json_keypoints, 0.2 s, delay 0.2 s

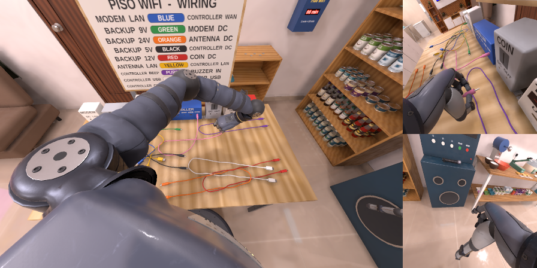R 451 -421 162, 34 3 -94, 10 -100 0, 72, tips 15 -12 123, 15 106 124, 6 43 74, -10 40 66, -21 39 60. L 556 203 49, 20 19 -96, 68 -73 0, 0, tips 15 -35 105, 18 -56 108, 6 -45 63, -10 -43 56, -22 -42 51. Base. Head 33 54. Camera 111 40 623, 49 32 -81, 55 -83 0
{"right": {"points": [410.3, -424.8, 275.2, 446.5, -375.3, 162.4, 455.4, -466.6, 162.5], "thumb": [15.1, -12.3, 123.0], "index": [15.4, 105.6, 123.8], "middle": [6.0, 43.4, 74.2], "ring": [-9.8, 40.1, 66.3], "little": [-21.5, 39.3, 59.7]}, "left": {"points": [532.5, 180.6, 164.8, 563.3, 195.7, 49.3, 549.5, 210.5, 49.3], "thumb": [15.0, -35.4, 105.3], "index": [18.5, -56.3, 108.4], "middle": [6.3, -45.0, 62.5], "ring": [-10.4, -43.4, 55.6], "little": [-22.2, -42.2, 51.0]}, "base": [0.0, 0.0, 0.000], "head": [0.583, 0.948]}

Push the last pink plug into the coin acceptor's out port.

{"right": {"points": [410.1, -425.0, 275.2, 446.4, -375.5, 162.4, 455.3, -466.7, 162.4], "thumb": [14.9, -12.0, 123.1], "index": [15.6, 105.6, 124.2], "middle": [6.0, 43.4, 74.1], "ring": [-9.8, 40.2, 66.1], "little": [-21.3, 39.3, 59.7]}, "left": {"points": [529.9, 158.8, 164.1, 561.5, 162.5, 47.9, 552.6, 180.4, 47.8], "thumb": [16.7, -40.4, 102.5], "index": [19.4, -50.7, 105.5], "middle": [6.3, -44.7, 63.2], "ring": [-10.3, -43.1, 55.9], "little": [-21.6, -41.7, 51.0]}}
